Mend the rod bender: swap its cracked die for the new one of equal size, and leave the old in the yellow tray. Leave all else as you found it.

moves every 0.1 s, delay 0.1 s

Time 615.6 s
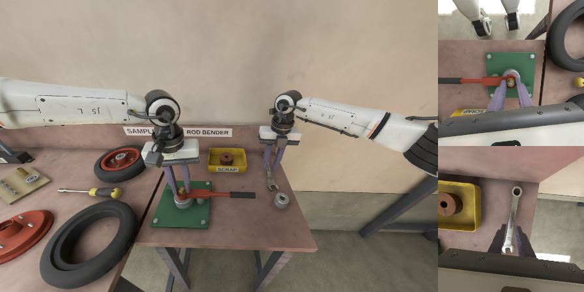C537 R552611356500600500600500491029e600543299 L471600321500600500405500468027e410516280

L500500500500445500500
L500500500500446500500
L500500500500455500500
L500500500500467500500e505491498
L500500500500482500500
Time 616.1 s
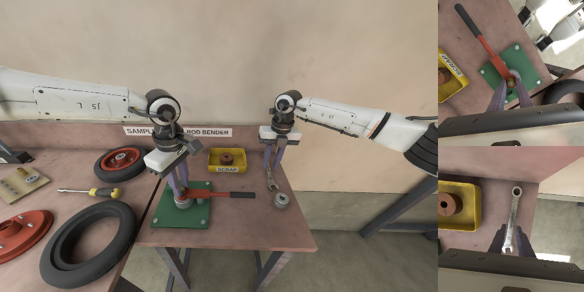C537 R552611356500600500600500491029e600543299 L471601321500600500464500407027e413512279

L500499500500493500500
hold
L500500500500501500473
hold
hold
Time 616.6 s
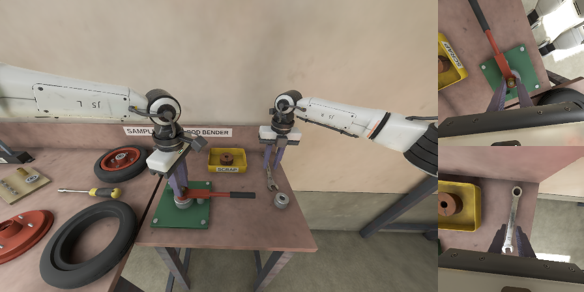C537 R552611356500600500600500491029e600543299 L471600321500600500469500405016e413511279

hold
hold
hold
L500501500500523500500
L500501500500546500500
L500501500500554500500
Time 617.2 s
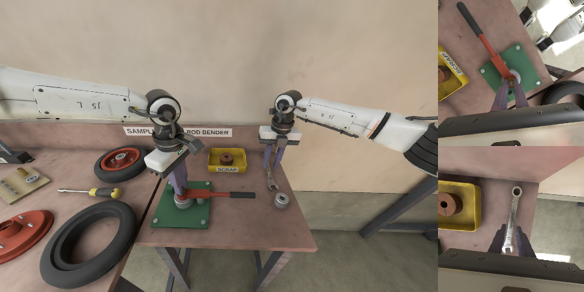C537 R552611356500600500600500491029e600543299 L471600321500600500432500427016e412513279

L500501500500555500500
L500501500499556500500
L500501500499556500500e497508502
L500501500500555500500
L500501500500555500500
